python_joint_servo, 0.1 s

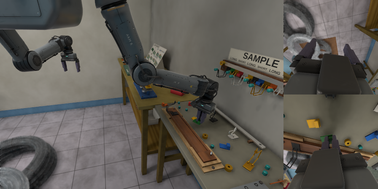R joints 5 14 67 62 -14 -77 -14, 229 -669 875, 3 1 -100, -65 -76 -3, 13. L joints 14 -4 8 89 -25 -104 18, 505 239 1031, 0 0 -100, 0 -100 0, 94. Torso joints 667. Base. Camera -493 -440 1387, 88 13 -46, 15 -99 0
right.servo_j([0.082, 0.253, 1.172, 1.090, -0.239, -1.348, -0.242])
right.gripper.move(0.013)
left.servo_j([0.244, -0.071, 0.133, 1.558, -0.432, -1.813, 0.308])
left.gripper.move(0.094)
torso.move(0.667)
base.move(0.000, 0.000, 0.000)

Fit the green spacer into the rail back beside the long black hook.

right.servo_j([0.100, 0.160, 1.168, 1.219, -0.050, -1.402, -0.029])
right.gripper.move(0.000)
